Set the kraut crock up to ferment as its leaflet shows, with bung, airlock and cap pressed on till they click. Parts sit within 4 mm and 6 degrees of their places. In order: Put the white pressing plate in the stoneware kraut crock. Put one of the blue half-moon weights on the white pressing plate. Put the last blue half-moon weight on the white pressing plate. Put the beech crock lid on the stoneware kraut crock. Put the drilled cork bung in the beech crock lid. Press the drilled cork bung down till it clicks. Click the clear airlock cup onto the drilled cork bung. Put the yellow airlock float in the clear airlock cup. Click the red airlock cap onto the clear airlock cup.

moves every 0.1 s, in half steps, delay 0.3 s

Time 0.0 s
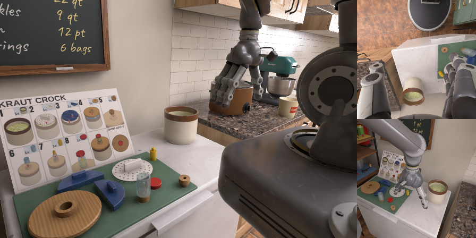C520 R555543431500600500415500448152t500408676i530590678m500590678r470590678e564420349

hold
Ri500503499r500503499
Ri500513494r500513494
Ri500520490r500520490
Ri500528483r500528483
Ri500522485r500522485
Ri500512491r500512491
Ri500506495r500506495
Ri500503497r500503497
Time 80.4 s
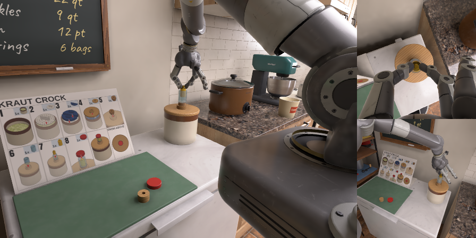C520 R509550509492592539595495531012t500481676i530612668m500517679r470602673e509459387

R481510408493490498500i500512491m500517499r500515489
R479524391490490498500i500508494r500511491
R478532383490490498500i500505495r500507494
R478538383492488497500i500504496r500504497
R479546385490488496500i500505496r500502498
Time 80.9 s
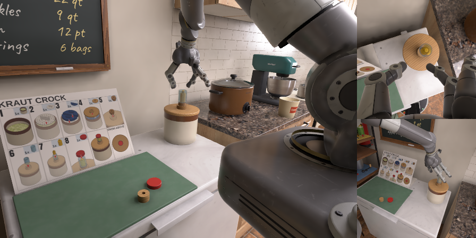C520 R505548492491593536593495536053t500461676i530619662m500537678r470618662e510450376

R477550386489490497500i500505496r500501499
R477554389489490497500i500505496
R479556391490488496500
R479558391492488497500
R479558391490490498500
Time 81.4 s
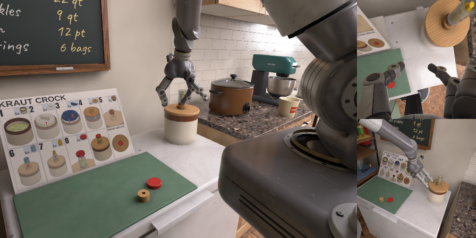C520 R500558463490595528589496545058t500458676i530623658m500540678r470624657e511441359

R479558391489490497500e490500466
R479558393490490496500
R477560392492488497500
R480560395492490497500
R484562413492492497500
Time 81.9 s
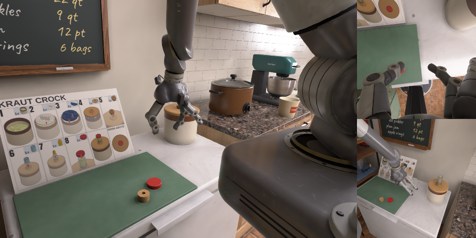C520 R493576429490598518583498555058t500458676i530625657m500540678r470624657e511438348

R485566437494494497500
R488558467496496498500
R496544490
R499522499
R500506500
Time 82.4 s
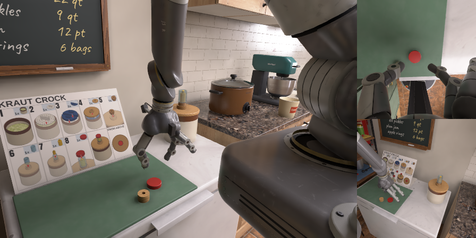C520 R488594405493599512579498562058t500458676i530625657m500540678r470624657e506442344

hold
hold
hold
hold
hold
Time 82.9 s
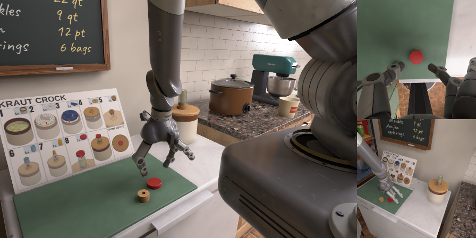C520 R488598405492599511578499562058t500458676i530625657m500540678r470624657e503445348

R497520503
R496542507501498501500
R496554510
R497554508
R498544504e484528535
R497528503
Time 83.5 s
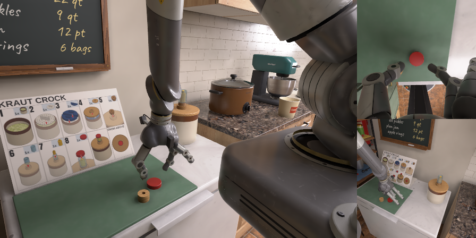C520 R487603406492599511578499562058t500458676i530625657m500540678r470624657e502447352

R497512500
hold
hold
hold
hold
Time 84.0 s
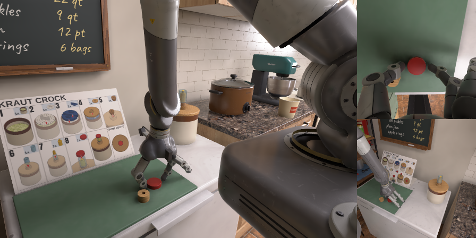C520 R486612407491599511578500563058t500459676i530625657m500540678r470624657e498453360

Rt500505500m500495500
hold
hold
Rt500505500m500496500
Rt500505500m500496500
Rt500505500m500496500
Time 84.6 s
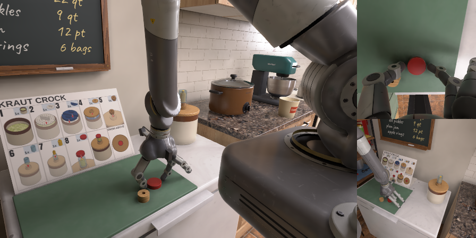C520 R486612407491599511578500563054t500460676i530625657m500537678r470624657e498453360

Rt500505500m500496500
Rt500501500m500499500
Rt500504499i500497503m500495499r500498502
Rt500506499i500493506m500493499r500495504
R503492500i500493506r500492506
R503472503i500492506r500492506
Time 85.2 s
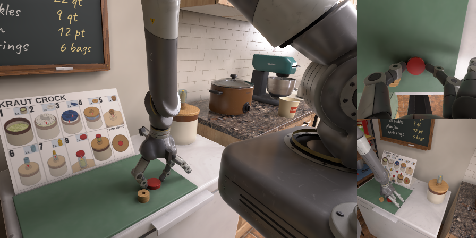C520 R486612407491599511578500563047t500462676i530625657m500533678r470624657e499453360

R502446514501502499500t500506499i500492506m500493498r500492505
R505422531501504499500i500492506m500492498r500493505
R506412555500506500500i500492505r500494504
R508410578499508499500i500493505r500496503
R512410591499510499500i500494503r500495503
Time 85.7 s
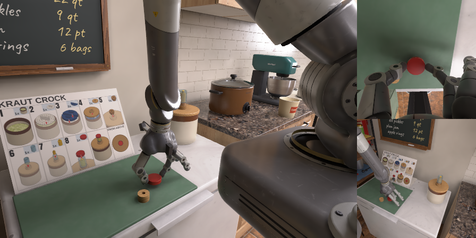C520 R487606408491599512578500562045t500464676i530615665m500532678r470615664e500450356

R510410595500510500500i500495503r500495503
R510410595500510500500
R510408595500510497500i500496502r500496503
R513412595500510497500
R513414598500510500500r500496503e501508533
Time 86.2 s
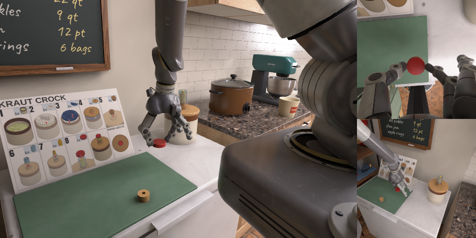C520 R489581429492599512583500556045t500464676i530604672m500532678r470607669e506443351

R517422602500510500500
R520432608500510500500
R525442614500510500500
R529454618500512500500
R534468620500512500500
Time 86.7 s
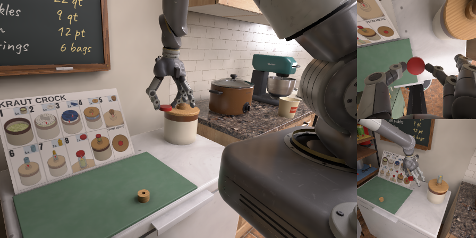C520 R492557455494599513588499548045t500464676i530601674m500532678r470602673e507444359

R536480623501510501500
R539492620501510501500
R538502610501510501500
R532508589
R522510561504504502500
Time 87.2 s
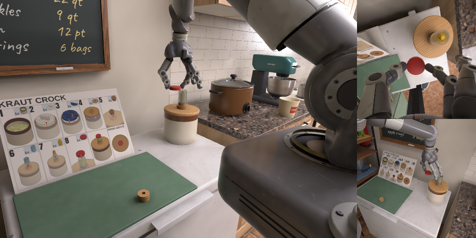C520 R501545488496599512593499538045t500464676i530601674m500532678r470601673e509456383

R513506534504504502500
R504502513
hold
hold
hold
